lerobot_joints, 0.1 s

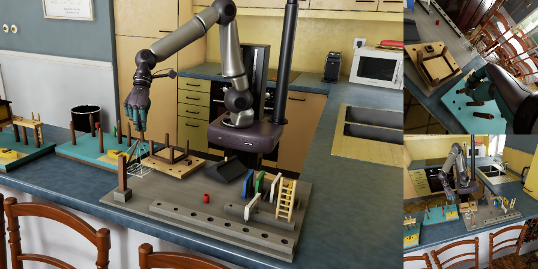R joints 61 13 21 107 37 46 -81, 447 -209 111, 0 0 -100, 95 30 0, 3, tips 16 39 125, 24 54 125, 6 59 126, -10 43 56, -22 42 51. Torso joints 642. Base. Camera 1315 393 496, -85 -37 -36, -41 91 3
{"j1.pos": 61.0, "j2.pos": 13.3, "j3.pos": 21.4, "j4.pos": 106.6, "j5.pos": 37.2, "j6.pos": 46.2, "j7.pos": -81.1, "grip.pos": 3, "thumb_x.pos": 15.5, "thumb_y.pos": 38.6, "thumb_z.pos": 124.6, "index_x.pos": 23.9, "index_y.pos": 53.5, "index_z.pos": 125.3, "middle_x.pos": 5.8, "middle_y.pos": 59.2, "middle_z.pos": 126.0, "ring_x.pos": -10.3, "ring_y.pos": 42.8, "ring_z.pos": 56.2, "little_x.pos": -21.9, "little_y.pos": 41.7, "little_z.pos": 50.8, "t1.pos": 642.3, "forward.pos": 0.0, "left.pos": 0.0, "turn_left.pos": 0.0}

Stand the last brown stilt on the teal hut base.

{"j1.pos": 61.7, "j2.pos": 13.3, "j3.pos": 21.7, "j4.pos": 107.5, "j5.pos": 38.8, "j6.pos": 45.5, "j7.pos": -83.0, "grip.pos": 0, "thumb_x.pos": 14.8, "thumb_y.pos": 50.7, "thumb_z.pos": 120.3, "index_x.pos": 22.8, "index_y.pos": 49.5, "index_z.pos": 123.9, "middle_x.pos": 5.6, "middle_y.pos": 49.1, "middle_z.pos": 121.7, "ring_x.pos": -10.4, "ring_y.pos": 43.1, "ring_z.pos": 56.1, "little_x.pos": -21.5, "little_y.pos": 41.7, "little_z.pos": 50.7, "t1.pos": 642.3, "forward.pos": -0.2, "left.pos": 0.0, "turn_left.pos": 0.0}
